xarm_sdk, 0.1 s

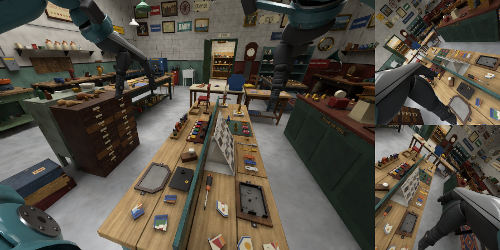R 481 43 590, 0 0 -100, 100 0 0, 96, tips 15 -12 123, 21 106 124, 4 106 125. L 346 373 576, 0 0 -100, -100 0 0, 96, tips 15 12 123, 21 -106 124, 4 -106 125. Base. Camera 105 47 663, 74 48 -47, 55 -84 0
right.set_servo_cartesian([480.9, 43.4, 589.9, 179.9, -0.1, 90.0])
right.set_gripper_position(850)
right.move_thumb(15.0, -12.0, 123.1)
right.move_index(21.2, 105.6, 124.3)
right.move_middle(4.0, 106.3, 125.3)
left.set_servo_cartesian([345.8, 373.0, 576.4, -179.9, 0.1, -90.0])
left.set_gripper_position(850)
left.move_thumb(15.1, 12.0, 123.1)
left.move_index(21.2, -105.7, 124.2)
left.move_middle(4.1, -106.2, 125.3)
base.move(0.0, 0.0, 0.0)

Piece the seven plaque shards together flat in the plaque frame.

right.set_servo_cartesian([483.7, 45.8, 588.6, 180.0, 0.0, 90.0])
left.set_servo_cartesian([348.7, 380.1, 570.5, -180.0, -1.2, -89.7])
base.move(0.3, 0.3, 0.0)
